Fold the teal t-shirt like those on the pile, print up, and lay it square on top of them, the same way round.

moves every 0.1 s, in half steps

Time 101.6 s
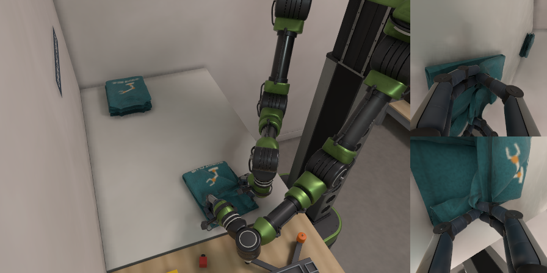C543 R543736431472582549459443571000t500494642i512507645m488507645e572691499 L509736411462564567468423555000t500504641i512493644m488492644e601689417

R505498497 L505498495
hold
hold
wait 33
R502494502498500500500 L502494502
R502486502495500497500 L502486502
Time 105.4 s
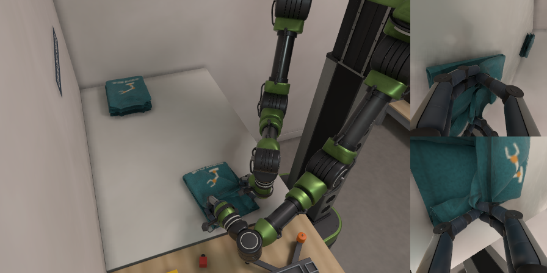C543 R543735430472582549459443571000t500494642i512507645m488507645e572691499 L510736410462564567468423555000t500504641i512493644m488492644e601689417

R501474504487500493500 L501474504498500500500
R498462508482500490500 L499462504494500499500
R497450512476500487500 L498452508491500496500
R495444513474500486500 L498446510489500494500
R495444515473500484500 L497444512487500493500
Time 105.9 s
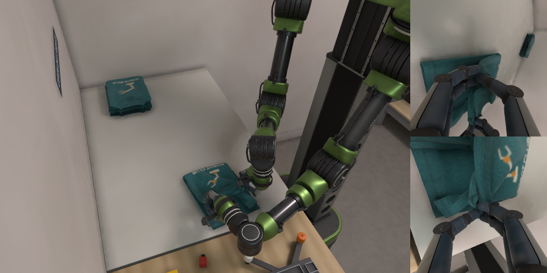C543 R543729431477588540456453577000t500494642i512507645m488507645e572693503 L510730411463566565467425558000t500504641i512493644m488492644e603691419

R495444515471500483500 L497442512485500493500
R494444519471500483500 L497442512485500493500
R491444521471500483500 L495444513486500491500
R489446524471500483500 L494444517486500491500
R488448526471500483500 L491446521486500491500
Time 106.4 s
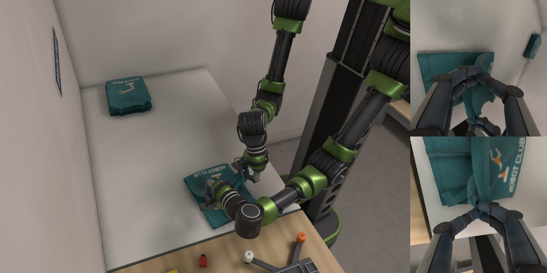C543 R542718434488597520451477584000t500494642i512507645m488507645e570696510 L509718413467575557462434565000t500504641i512493644m488492644e603692421

R485448531471500483500 L490446525483500492500
R484450533473500484500 L488446526485500493500
R482452535473500484500 L488448526485500493500
R484458533474500486500 L488454526487500493500
R486468528480500489500 L491462523489500494500
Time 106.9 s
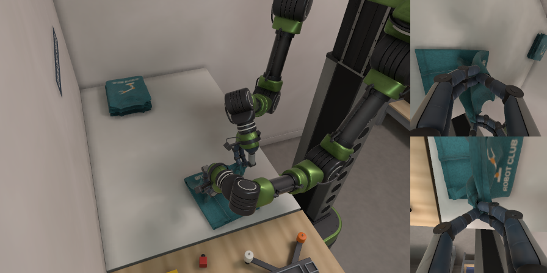C543 R539708439499600500450500587000t500494642i512507645m488507645e568698518 L507708417472583549459444572000t500504641i512493644m488492644e601691423

R491478521488500491500 L493472515
R495486511493500494500 L496484509497500497500
R499492506
L502496502
hold
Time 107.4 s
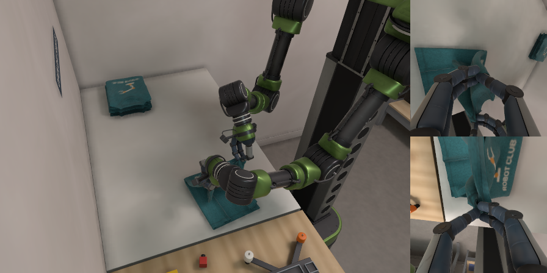C543 R537705442503600494450507586000t500494642i512507645m488507645e568698520 L505705419473585546458447573000t500504641i512493644m488492644e599691423

hold
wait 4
L502498502498500500500
L502498500
L504498499
R500500502 L507496495
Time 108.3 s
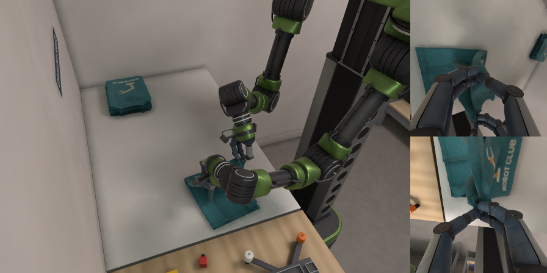C543 R537705442503600494450507586000t500494642i512507645m488507645e568698520 L506705419474585546458447574000t500504641i512493644m488492644e599691424

R499500504 L510494492
R499500504 L513492488
R499500504 L513490487
R499500504 L513490488
R499500504 L510492490
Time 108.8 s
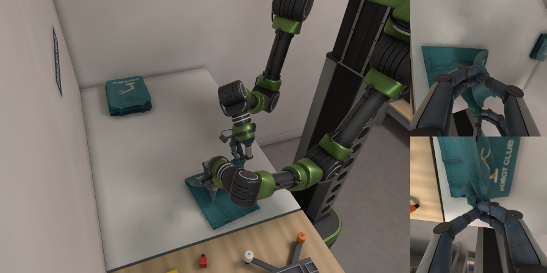C543 R537706442503600494450507586000t500494642i512507645m488507645e567698520 L508703416474585546458447574000t500504641i512493644m488492644e600691423

R499500504 L508494493
hold
hold
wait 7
R502502498 L502500500
R505504495 L505504497
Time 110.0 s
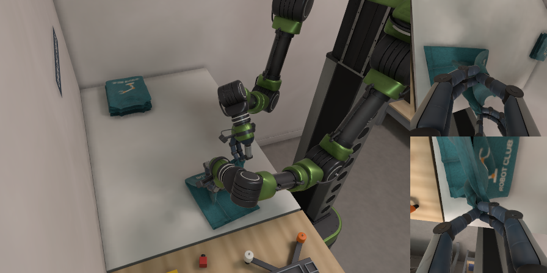C543 R537706442503600494450507586000t500494642i512507645m488507645e567698520 L508703415474585546458447574000t500504641i512493644m488492644e600691422

R508510490 L506512493
R512516482 L506520489
R516522475507502506500 L507528485503502503500
R517528469514502509500 L510536482505502503500
R519532467520502513500 L510540482507502504500
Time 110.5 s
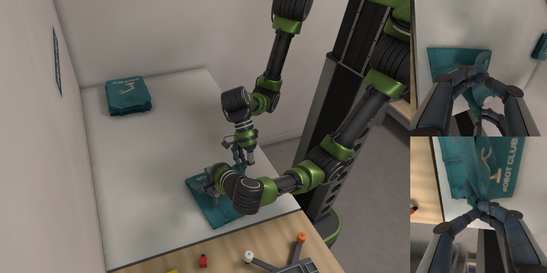C543 R539709438501600498450503587000t500494642i512507645m488507645e568698518 L510707413473584547459446573000t500504641i512493644m488492644e601691422

R520534465522502513500 L511542480509502506500
R519536467522502513500 L510542482509500506500
R517536469522502513500 L508544483509500506500
R516536473522502513500 L507544485509500504500
R516538475522502513500 L507544485509502504500
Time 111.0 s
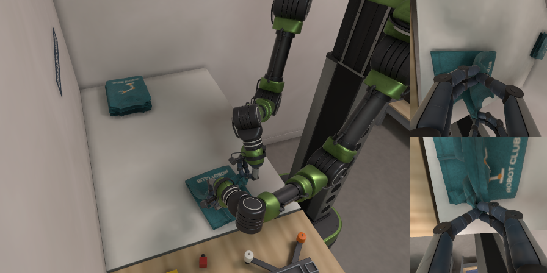C543 R542716432494599512452487587000t500494642i512507645m488507645e569696511 L511715409471580552461440570000t500504641i512493644m488492644e603691420

R516540475522500513500 L507544487509502506500
R514542474522500513500 L505544487509502506500
R513542476522500513500 L505546489509502506500
R513544478524502513500 L505546489509502506500
R513544478524502513500 L506546491509502506500
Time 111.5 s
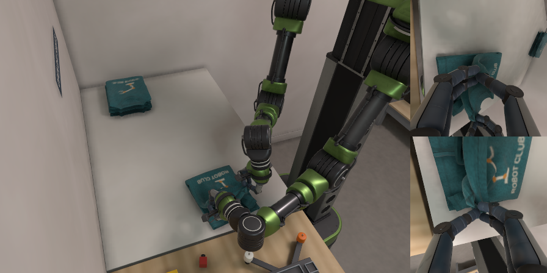C543 R544724427485595527454469583000t500494642i512507645m488507645e571693504 L512725406469576558464434566000t500504641i512493644m488492644e602690417

R513546480522502513500 L506546491509500504500
R510542484520502513500 L504542493509500504500
R509538488516500512500 L503536495507500504500
R506528491512500509500 L502526498505502503500
R505520497 L502518500
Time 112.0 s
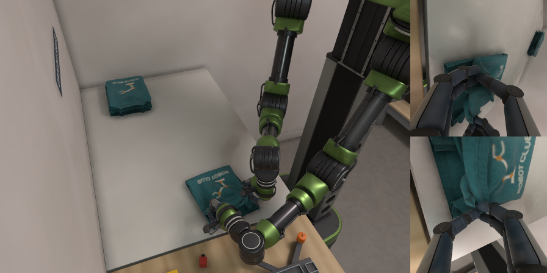C543 R546734423478588542459452578000t500494642i512507645m488507645e572690497 L513734405467570563467429562000t500504641i512493644m488492644e601688414

R502510498503500503500
hold
R502500502
hold
hold
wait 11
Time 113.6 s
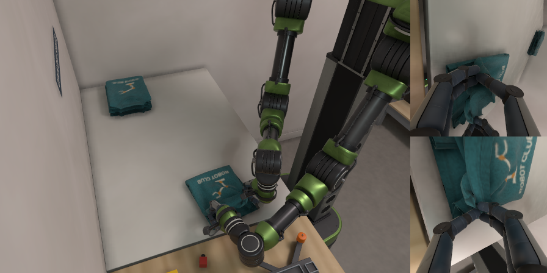C543 R546735423477587544459451577000t500494642i512507645m488507645e572689496 L513735404467570563468428562000t500504641i512493644m488492644e600688414

R502502498502500500500 L502502498502498500500
R505506495t500509496i500492497m500491496 L505506495t500492497i500507497m500508497
R506504491500500500500t500501500i500499499m500498499 L506504491t500496499i500504498m500505498
R506500489497500497500t500491503i500506501m500506501 L508500490t500506502i500496501m500497501
R510496484491500496500t500487503i500510501m500510501 L509494486496500499500t500513504i500491502m500492502
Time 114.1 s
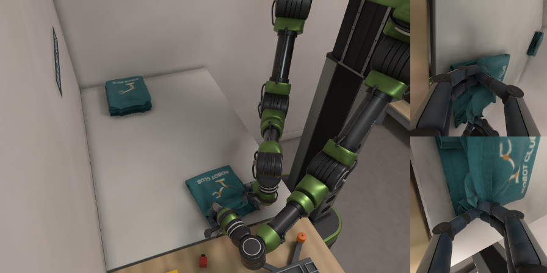C543 R547736421477587544459451577003t500490644i512510645m488510646e572688495 L513736403466569564467428561000t500507642i512491645m488491645e600687413

R513494480487500493500t500487503i500510502m500510501 L512492482493500496500t500514504i500490502m500491502
R513494478482500490500t500494501i500506501m500505500 L515492481487500493500i500493501m500493501
R513496478476500487500i500502500 L515494479482500490500
R513498478472500486500 L515496477478500489500t500501500m500499500
R515500479469500485500 L516494475474500486500
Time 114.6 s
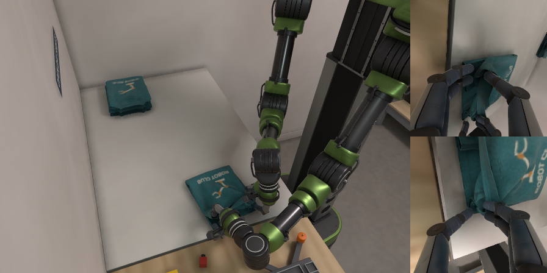C543 R549735417483593533456463582019t500481645i512517646m488517646e572689496 L516735398469576557464435567018t500518646i512483646m488483647e601688413

R515500477467500482500 L516494473472500486500
R516498475467500482500 L517492471472500486500
R513494476467500482500 L516490473474500486500
R513488478467500482500 L516486475476500487500
R512480482469502483500 L513478478478500487500
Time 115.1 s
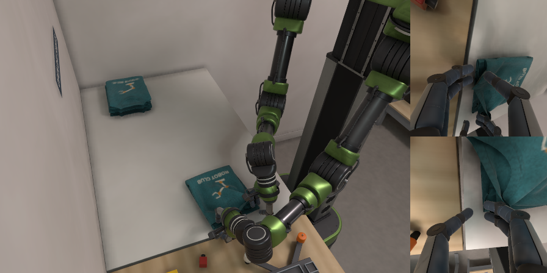C543 R553735410495600509453490588019t500481645i512517646m488517646e572692502 L519734391478588541458453578018t500518646i512483646m488483647e602689414

R509472486472502486500 L512470484480500489500
R506466491476500489500 L508462490483500492500
R505464495482500490500 L506460493485500493500
R502472498487500493500 L503470497
R502482500 L502482500
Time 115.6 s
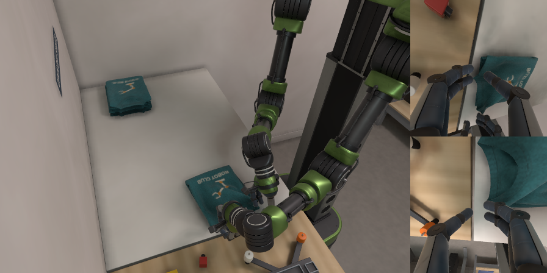C543 R554729408503600495454506588019t500481645i512517646m488517646e571694506 L521728389483593532456464582018t500518646i512483646m488483647e602689415

hold
hold
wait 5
R499498506t500499500i500501500m500501500 L499498506498500500500t500501500i500499500m500499500
R498498510t500496500i500504500m500504500 L495498511497500497500t500504500i500496500m500496500
R492500519502500500500 L491498521491502496500
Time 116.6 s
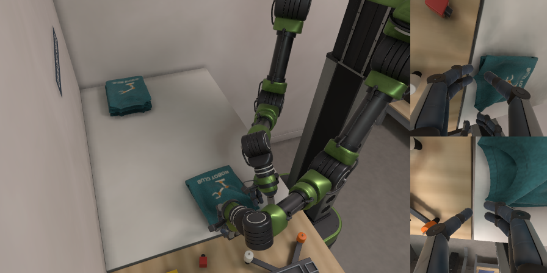C543 R554728408503600494454507588021t500480645i512518646m488518646e571694507 L521727389483594531456465582020t500519646i512482646m488482647e602689415

R488500526t500496500i500504500m500505500 L489500530485502493500t500504500i500497500m500496500
R485500531503500503500t500496500i500505500m500505500 L486500538481502492500t500505500i500496500m500495500
R484498535t500496500m500505500 L483502541480500489500i500496500
R482498537503500503500t500495500i500506500m500506500 L482502543480500489500t500506500i500494500m500494500
R482500537t500496500 L482504543478502489500t500503500i500496500m500496500
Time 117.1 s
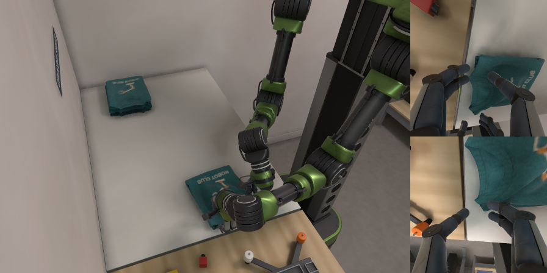C543 R551729414502600496454504588035t500474645i512525646m488526646e571696510 L518728396489597520455477586034t500526646i512475646m488475647e601690420

R482502537504502501500t500494500i500506500m500505500 L485506542478502489500t500506500i500494500m500494500
R484502535504502501500t500496500 L483508541478502489500
R484508537503502503500 L483512541478500489500
R482514535503500503500 L483518541480502489500
R485522530503500503500 L486522536483502492500i500499500
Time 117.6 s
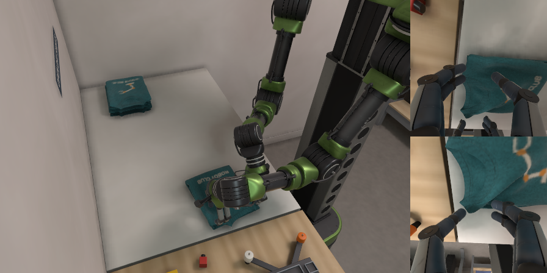C543 R547730421501600498454502589045t500468646i512531646m488530646e571697515 L514730403497600506455494589045t500532646i512470646m488469647e599691425

R491526521 L492528527487500493500
R495530513 L496530518493500496500
R498532508 L500532510
R501528504 L499528506
R502520502 L502520502
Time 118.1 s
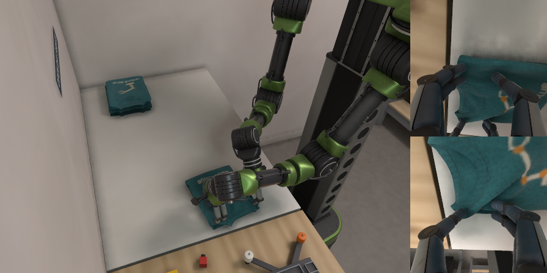C543 R546735424500600500454500589045t500468646i512531646m488530646e572698517 L513736407500600500455500589046t500532646i512469646m488469647e598691428

L502512502
hold
hold
hold
hold
R502502502
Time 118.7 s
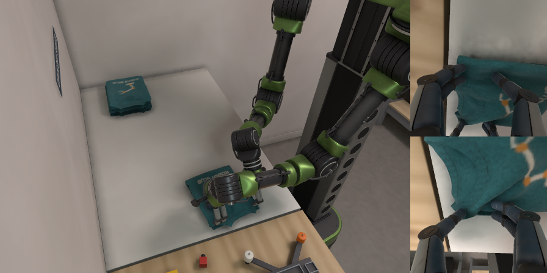C543 R546737424500600500454500589045t500468646i512531646m488530646e572698517 L513738407500600500455500589046t500532646i512469646m488469647e599692428

R502504502 L500502500
R502506502 L500506500
R502508502 L500508502
R500508502 L502508502
R500508502 L502508502
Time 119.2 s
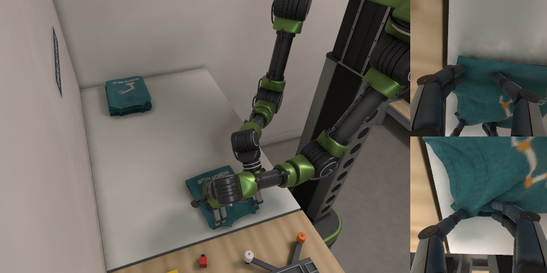C543 R546739424500600500454500589045t500468646i512531646m488530646e572698518 L513740407500600500455500589046t500532646i512469646m488469647e598691428

R502506502 L502508502
R502506500 L502508502
R502506500 L502508502
hold
hold
R500502502i500500501
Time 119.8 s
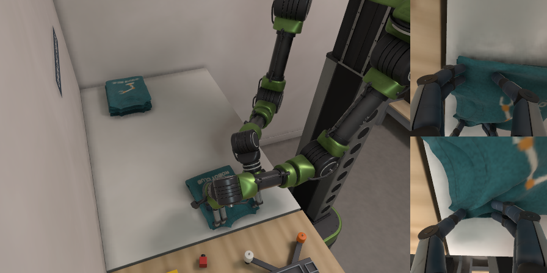C543 R546740424500600500454500589045t500468645i512531647m488531646e572698518 L513741407500600500455500589046t500532646i512469646m488469647e599692428

R500504502 L502504500
hold
R502504502t500499500m500501500
R502504502i500501500
Rm500501501 L502506502
R502504500
Li500499501
Rm500499500
L502504500
hold
hold
R502504502
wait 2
R502506502 L502506500
Rt500502500i500499500m500497499 L502506502t500497500i500502500m500502500
R499506504t500507498i500495499m500493498 Lt500493499i500506499m500505499
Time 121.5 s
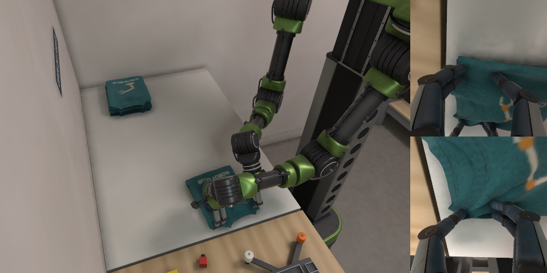C543 R546741424500600499454500589044t500469645i512530646m488530647e572698518 L513741407500600500455500589044t500531645i512470647m488470647e599691428

Rt500514496i500489498m500488497 L501506504t500486497i500511498m500510498
R499504506t500521493i500483496m500484496 L501504504t500480494i500516496m500516496
R499504506t500519494i500483496m500485496 L499504506t500481494i500515496m500516496
R501504506t500511497i500488498m500490498 Lt500490497i500509498m500510498
R501504506t500503501i500494500m500496500 L499502506t500498501i500504501m500504501
